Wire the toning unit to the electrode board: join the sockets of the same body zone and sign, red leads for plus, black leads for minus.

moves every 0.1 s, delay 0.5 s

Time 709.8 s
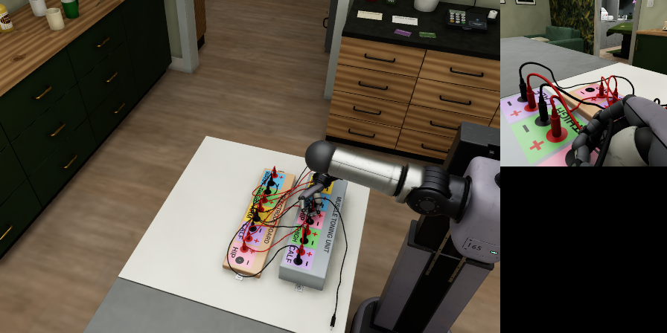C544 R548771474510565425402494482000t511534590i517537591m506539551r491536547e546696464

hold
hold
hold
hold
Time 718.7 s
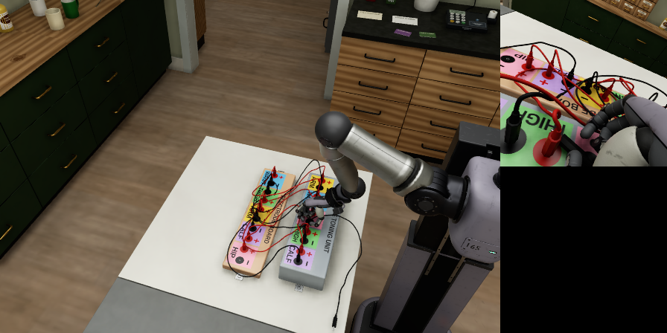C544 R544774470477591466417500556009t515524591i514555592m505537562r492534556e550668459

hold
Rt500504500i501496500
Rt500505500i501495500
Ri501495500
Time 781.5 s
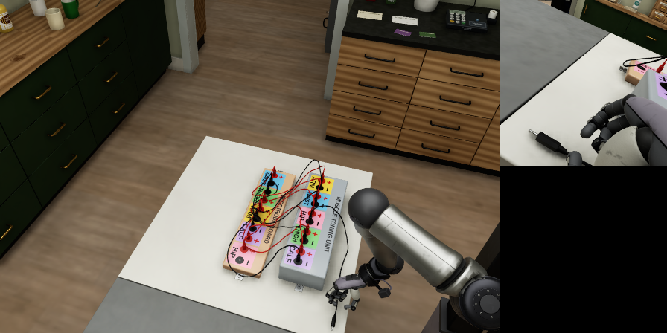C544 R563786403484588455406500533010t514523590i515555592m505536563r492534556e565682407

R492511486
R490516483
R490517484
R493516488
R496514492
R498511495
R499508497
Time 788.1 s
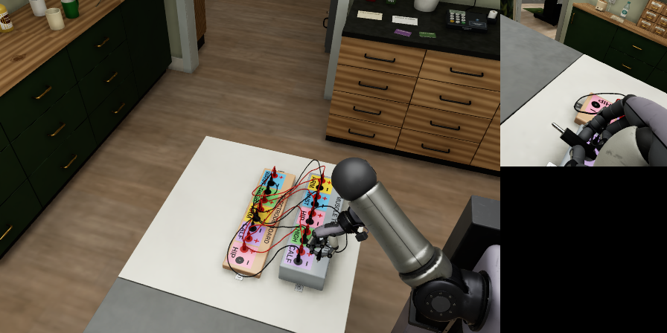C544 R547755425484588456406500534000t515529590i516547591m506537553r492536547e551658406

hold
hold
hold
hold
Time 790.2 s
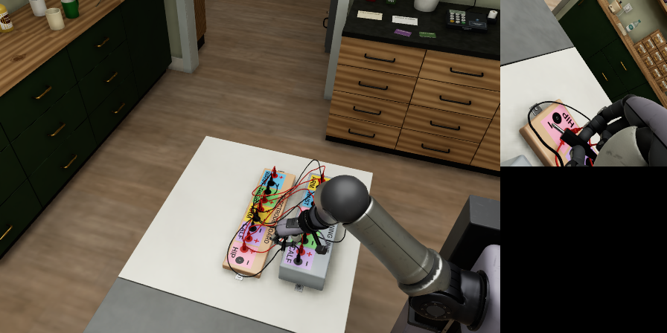C544 R522754435495599510402493521000t515529590i516547591m506537553r492536547e543652388

R474505507524496496500e480525475
R473507507524496496500e480529476
R473510507524496496500e481533479
R473514508524495496500e482535483
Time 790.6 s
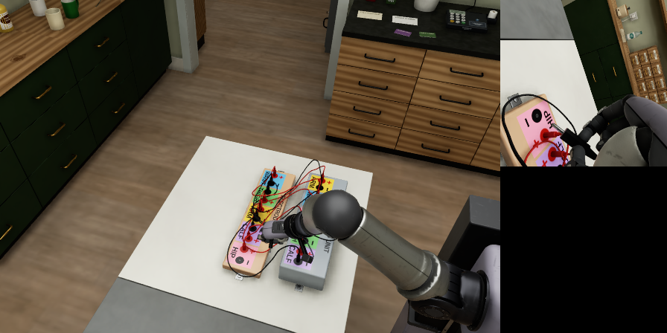C544 R513755439498594535401493513000t515529590i516547591m506537553r492536547e539655380

R474518508523495497500e483539488
R475522508523495497500
R480526506520496497500
R485527505517497498500
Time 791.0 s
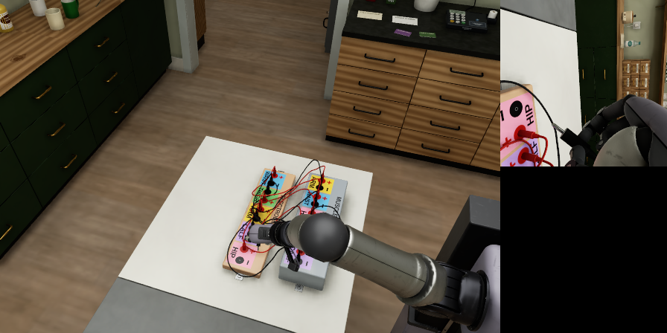C544 R504757442499581559400495506000t515529590i516547591m506537553r492536547e533662372

R491526503511498499500e495525517
R494524502506499499500e498517520
R497516501e499511515
R499509500501500500500
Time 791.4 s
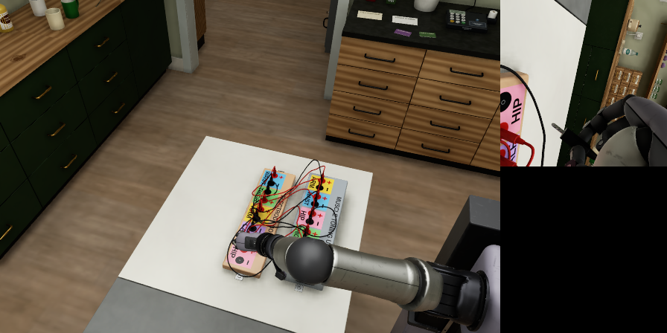C544 R495762445498563578400498499000t515529590i516547591m506537553r492536547e527674368

hold
hold
hold
hold
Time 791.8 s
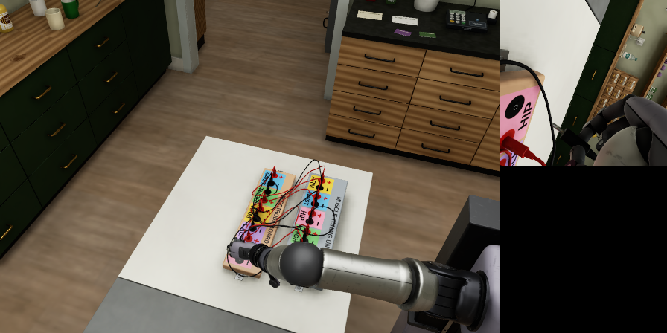C544 R491771447498553585400500497000t515529590i516547591m506537553r492536547e525683371

hold
hold
R498505501502499497500
R495512503504498493500
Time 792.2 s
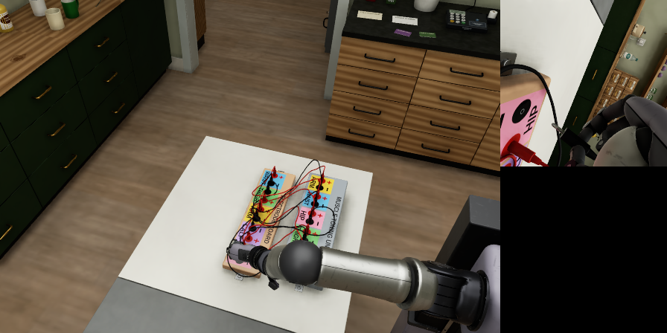C544 R491772447497553585400500497000t515529590i516547591m506537553r492536547e525684373

R494516504505497491500
R494517504506497490500t502522485i506478480e501511515
R496514503505497492500e501510513
R498512501504498494500
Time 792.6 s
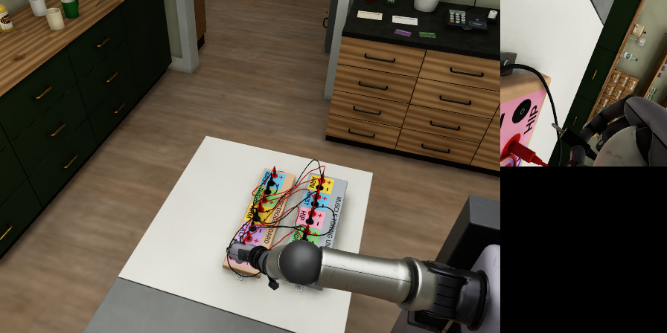C544 R491772447498553585400500497000t515529590i516547591m506537553r492536547e525684373

R500507500
hold
hold
hold
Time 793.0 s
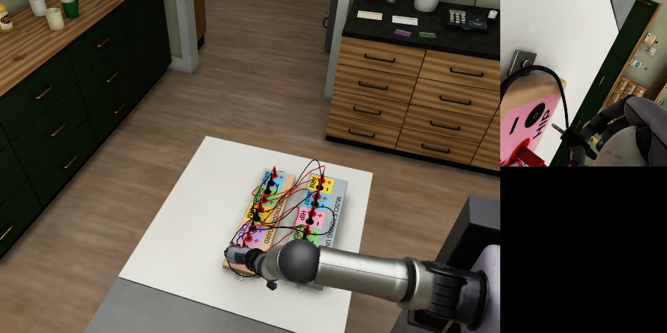C544 R489777449500548588401510495000t514529589i516547591m506537553r492536547e525687376

hold
hold
hold
hold
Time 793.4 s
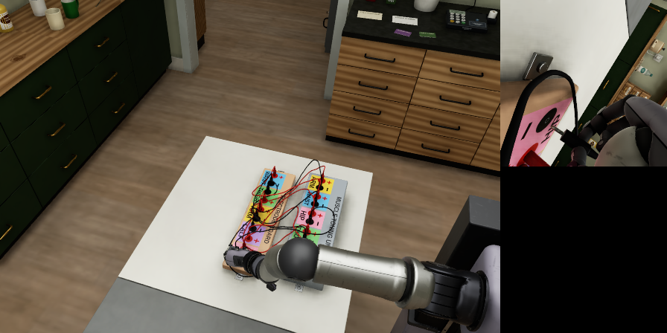C544 R489780449501546589401514493000t513529589i516547591m506537553r492536547e525689379

hold
hold
hold
hold
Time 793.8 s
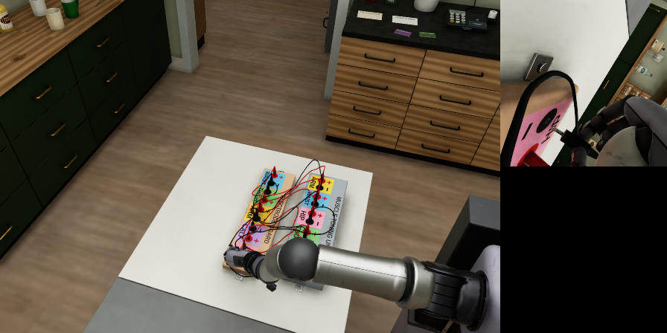C544 R489780449500546589401514493000t513529589i516547591m506537553r492536547e525690379

hold
hold
R501500499497501501500
R502500498495501502500
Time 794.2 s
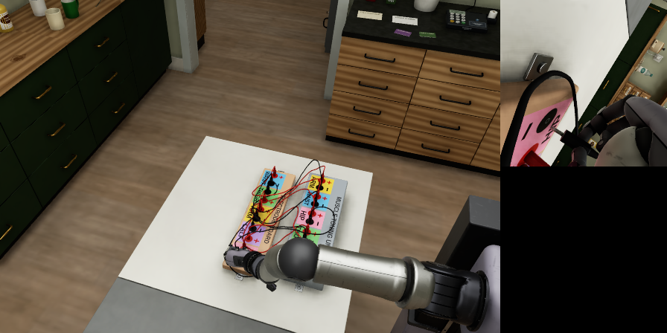C544 R489780449500546589401514493000t513529589i516547591m506537553r492536547e525690379

R502501498493502502500
R503501498493502503500
R502503498495501502500
R502504498
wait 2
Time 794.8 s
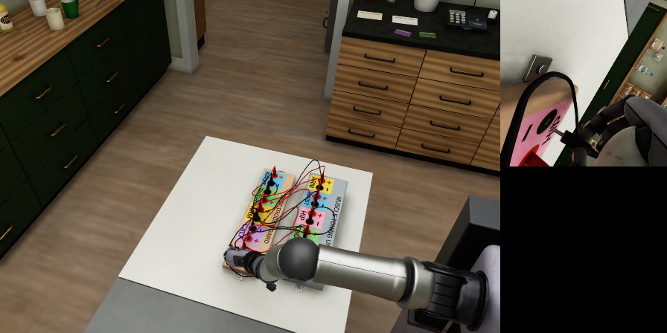C544 R489780449501548588401513494000t512529589i516547591m506537553r492536547e525689379

hold
R502502499
R502503499499501501500
R503503498499501503500
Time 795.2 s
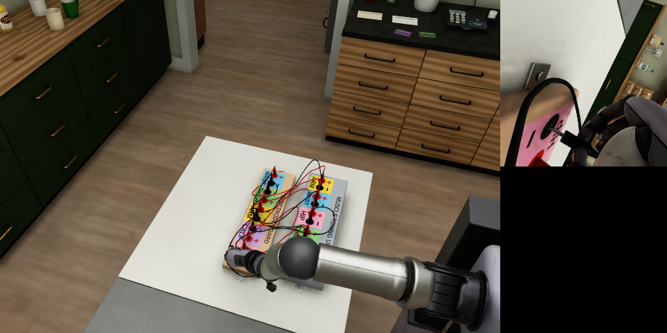C544 R489782448501553585401510494000t512530589i516547591m506537553r492536547e525689379

R503502497500500505500
R503501497501500506500t507521486
R504500496501500507500
R504499496502500509500
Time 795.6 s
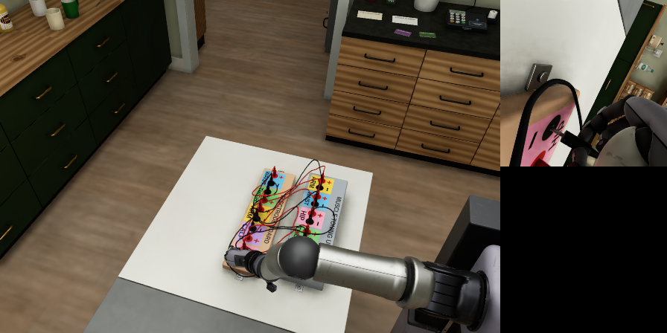C544 R489782448501553585401510494000t512530589i516547591m506537553r492536547e525689380

R504499496502500509500
R503499497501500507500
hold
hold
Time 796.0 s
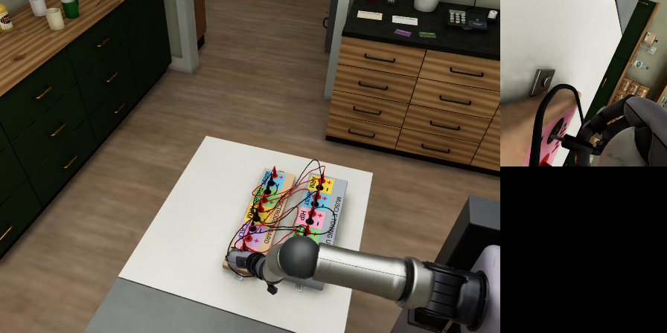C544 R490783448498554584400505495000t509530589i516546591m506537553r492536547e525690380

hold
Rt509522486
hold
hold
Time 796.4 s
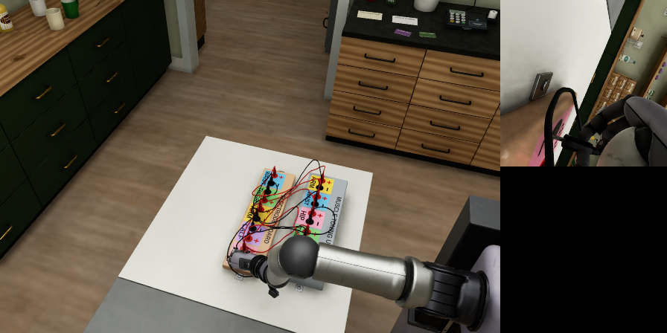C544 R491783447494552585400497495000t509530589i516546591m506537553r492536547e525691381

R501500500
R501501500
R501502500
hold
R500502499t510522487
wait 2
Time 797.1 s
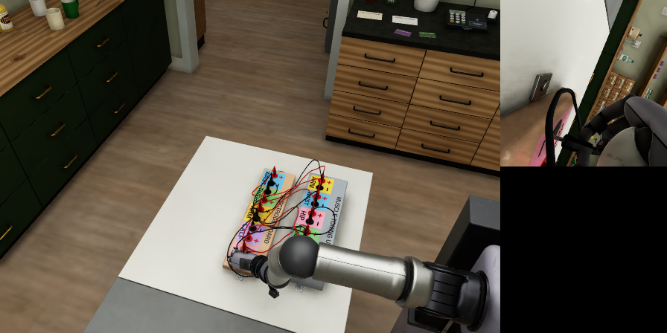C544 R491783446493552585400496495000t509530589i516546591m506537553r492536547e525691382

R501501499
hold
hold
R501499499t511520488i505481483
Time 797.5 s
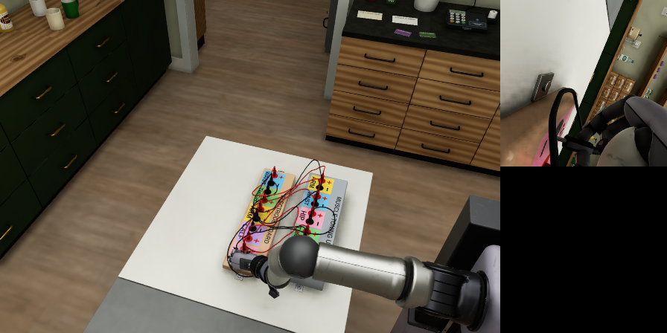C544 R491783447493552585400496495000t509530589i516546591m506537553r492536547e525692382

R500496500t511519490i505482485
R498494500t511518491i504483486
R496493500t510517491i504484487
R496494501t509517491
R497495501t507517491i504485488
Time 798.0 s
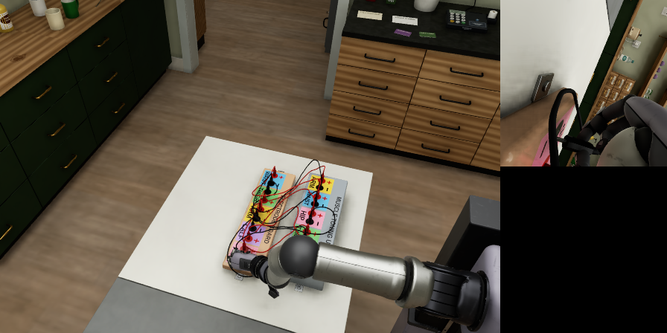C544 R491783447493552585400496495000t509530589i516546591m506537553r492536547e525692382

R498496500t504517492
Ri504485489
hold
Rt501516492
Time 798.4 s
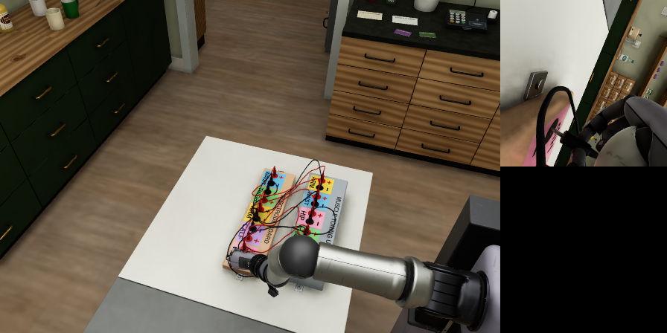C544 R490781447493552585400496495001t514528590i516546591m506537553r492536547e525691381

hold
hold
R500498500500499496500
R500496500501498491500
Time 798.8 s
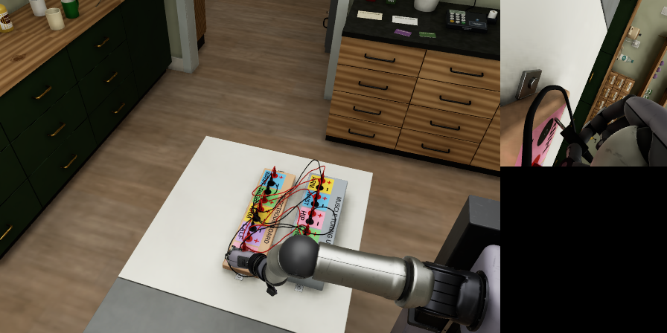C544 R489781447493552585400496495001t518528590i516546591m506537553r492536547e525690381

R499495501501497485500t500515492i504485488
R499496501502496481500e499492490
R498497502503496478500e498496488
R499498502503495477500
R499499501503495477500
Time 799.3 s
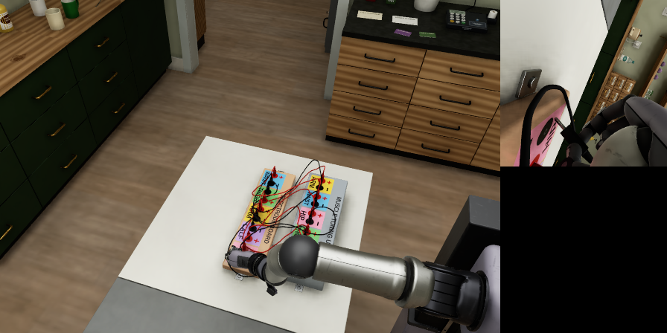C544 R489780447494552585400498494001t518528590i516546591m506537553r492536547e525690381

R499500500502496479500
R500500500501497485500
Rt499515493
hold
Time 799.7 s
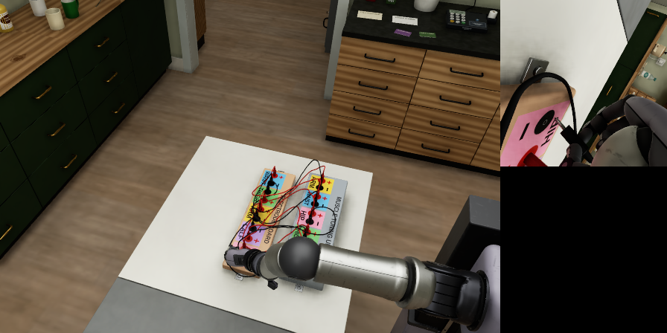C544 R489779448501551586402519490001t518528590i516546591m506537553r492536547e525687378

hold
hold
hold
hold
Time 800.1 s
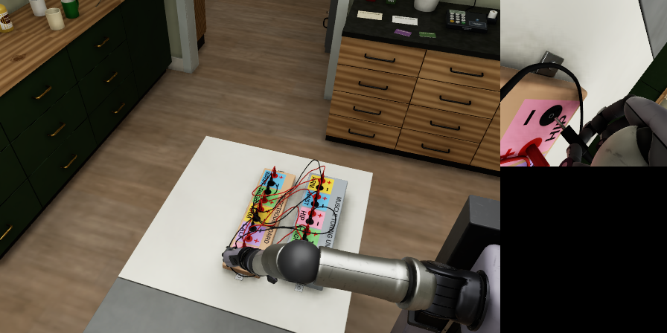C544 R489780448508548587409540487001t518528590i516546591m506537553r492536547e525687375

hold
hold
R501500500502501505500
R502501500504502509500
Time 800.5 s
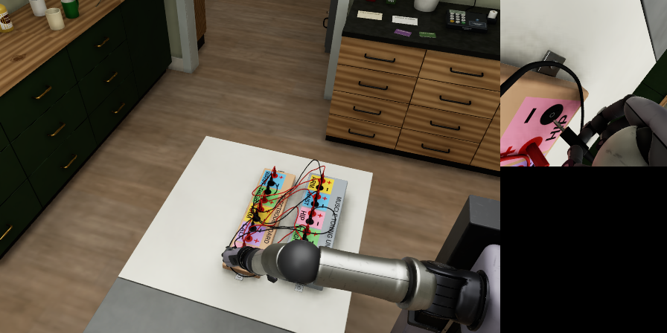C544 R489780448508548587410541486001t516528590i516546591m506537553r492536547e525687375

R502501500505502512500e501504508
R502501500504502512500
R502503499503501509500
R502504499
R502504498
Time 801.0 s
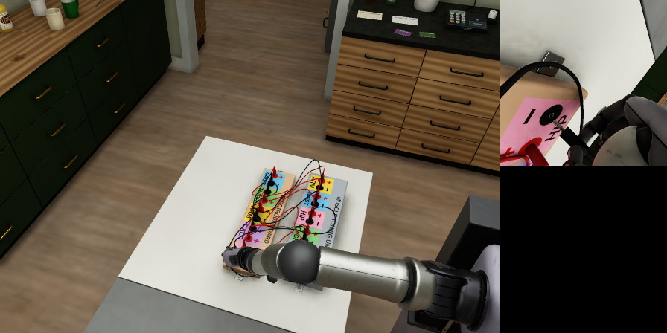C544 R488780448508547588409539487001t516528590i516546591m506537553r492536547e525687375

Rt500516492
hold
hold
hold
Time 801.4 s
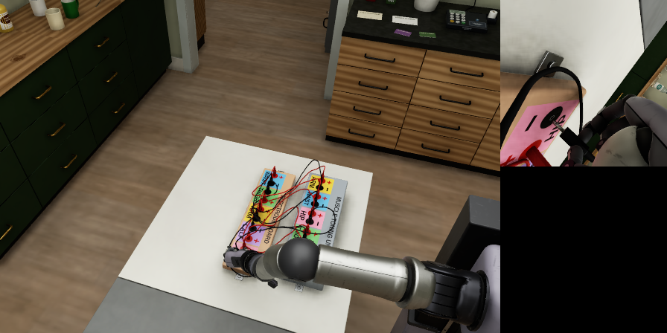C544 R489780449504544590404528490001t516528590i516546591m506537553r492536547e525688378

hold
hold
R501499499
R501499499500500499500
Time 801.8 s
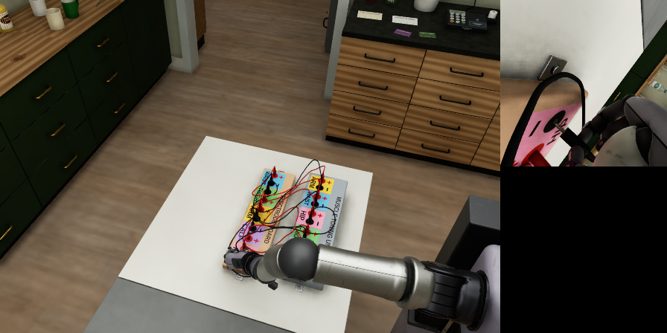C544 R489781448503544590404527490001t515528590i516546591m506537553r492536547e525689379

R501500498
hold
R501501499
hold
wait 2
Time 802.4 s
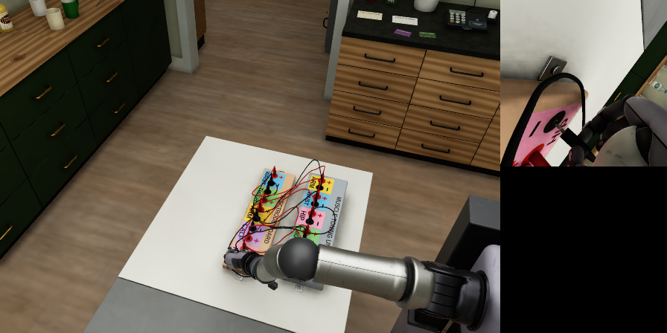C544 R489781448504544590404527490001t515528590i516546591m506537553r492536547e525689379

hold
hold
R501499499499500500500
R501498499499500501500
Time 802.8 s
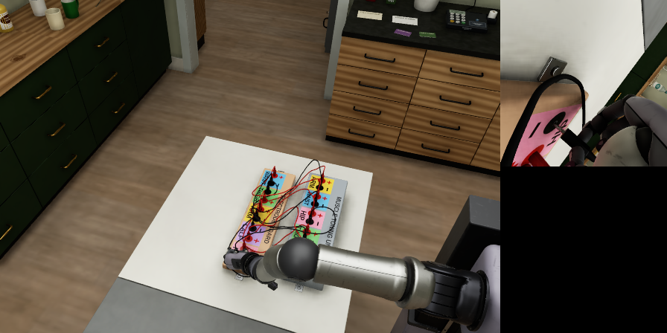C544 R489782448504544590404528490001t514529590i516546591m506537553r492536547e525689379

hold
hold
hold
hold
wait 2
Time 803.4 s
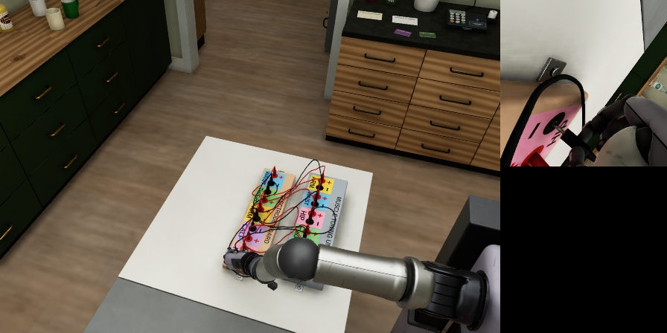C544 R489782448504545589404527490001t514529590i516546591m506537553r492536547e525689379

hold
R501499499
hold
R501497499500501502500
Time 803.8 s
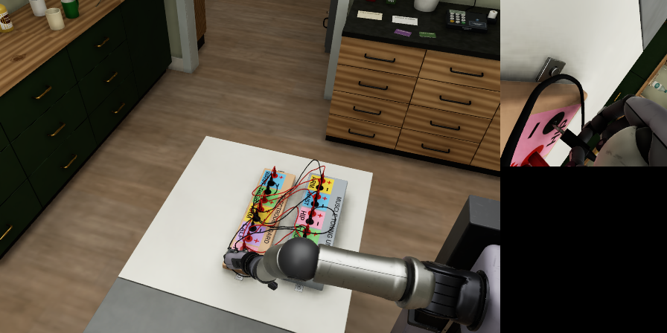C544 R489781448503545589404527490001t514529590i516546591m506537553r492536547e525689379

R501496499499501504500
R501495500498502507500
R501496500497502508500
R501498500498502507500
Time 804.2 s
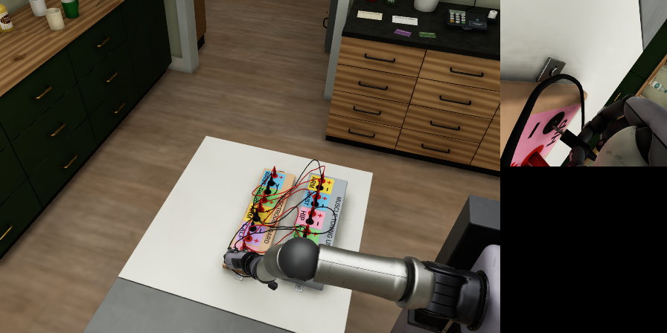C544 R489781448503545589404527490001t514529590i516546591m506537553r492536547e525689379

hold
hold
hold
hold
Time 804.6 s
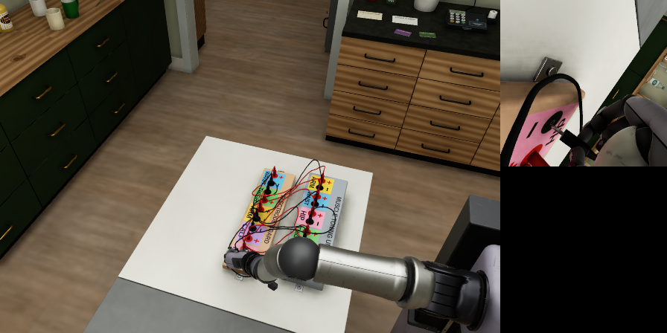C544 R489781448503546589403523491001t514529590i516546591m506537553r492536547e525688378

hold
hold
R500499500
R499500500
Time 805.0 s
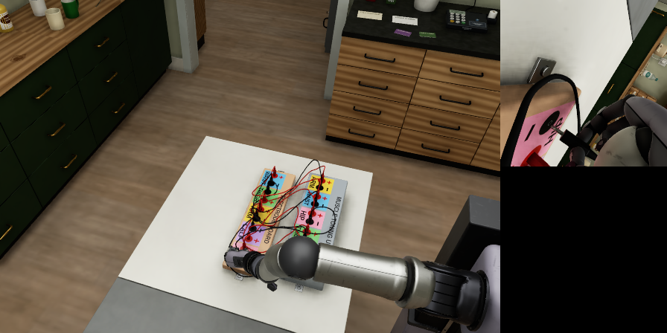C544 R489781448502548588402517492001t514529590i516546591m506537553r492536547e525689379

hold
R499501500
R500501499
R501501499
R501501499
R502502499
hold
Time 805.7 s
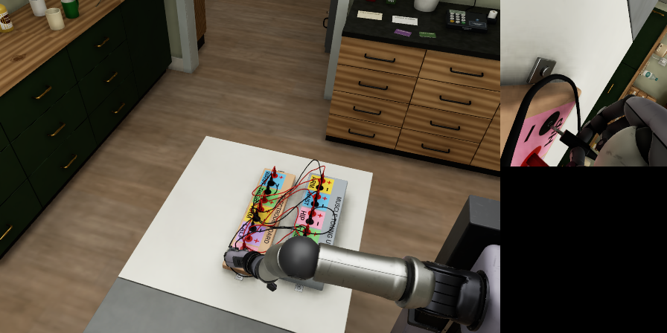C544 R489781448502548588402517492001t514529590i516546591m506537553r492536547e525689379

hold
R501499499
hold
hold
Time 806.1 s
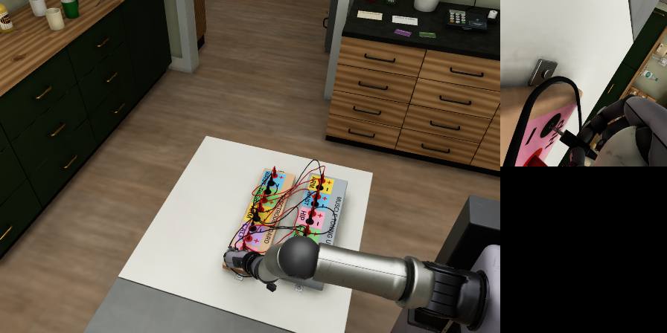C544 R488781448502547588402517492001t514529590i516546591m506537553r492536547e525689380

R501500499
hold
R502501498499500502500
R503500497498500505500
